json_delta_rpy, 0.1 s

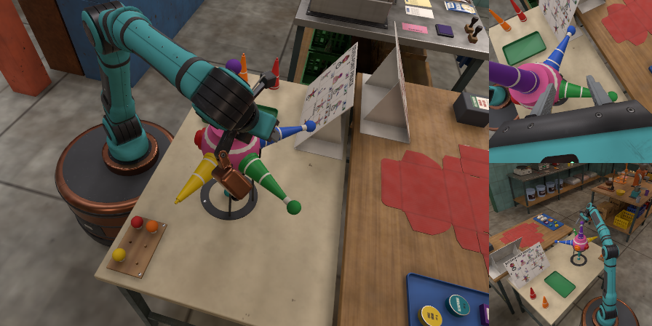R 418 -655 410, 53 32 -79, 62 -78 10, 60. Base. Camera 179 -1126 928, 25 59 -77, 94 -33 6

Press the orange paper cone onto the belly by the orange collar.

{"arm": {"position": {"x": 18.6, "y": 13.2, "z": 6.0}, "rotation": {"roll": -0.6, "pitch": 0.9, "yaw": 0.0}, "grip": 0.53}}
